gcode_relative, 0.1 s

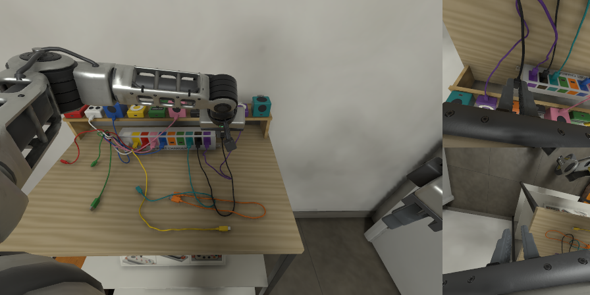R 392 -167 193, 11 14 -98, -78 63 0, 19. L 539 228 139, 45 20 -87, -40 92 0, 11. Base. Head 25 42. Camera 116 35 502, 67 31 -67, 42 -91 0

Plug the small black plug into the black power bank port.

T2 G91 G1 X1.6 Y20.9 Z-1.4 A-0.1 B0.1 C0.4 S0.0
